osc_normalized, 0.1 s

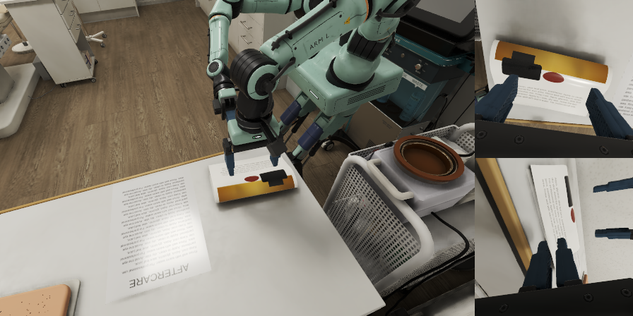R 398 247 832, 7 93 -36, 3 35 93, 12. L 413 419 882, 0 0 -100, 100 -8 0, 94. Camera 553 759 1308, -20 -64 -74, -95 32 -3

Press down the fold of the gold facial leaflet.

[0.032, -0.087, -0.032, 0.000, 0.002, 0.021, 0.23, -0.009, -0.131, -0.027, -0.012, 0.012, 0.003, -1.00]
